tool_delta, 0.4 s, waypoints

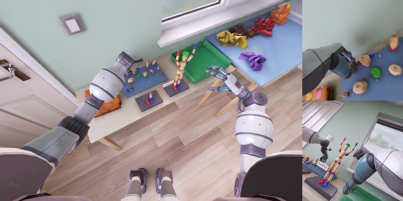R 357 605 467, -66 50 56, -38 -87 33, 119, tips 21 -14 152, 30 130 154, 6 130 154. L -183 733 638, 0 100 0, 48 0 -88, 4, tips 22 -47 152, 33 -72 154, 8 -72 154. Base. Camera 1506, 0 88 47, 100 0 0

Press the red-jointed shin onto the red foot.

Rt500500500i500500500m500500500 L498504470500500500496t500489496i499508497m499509496 B500500500
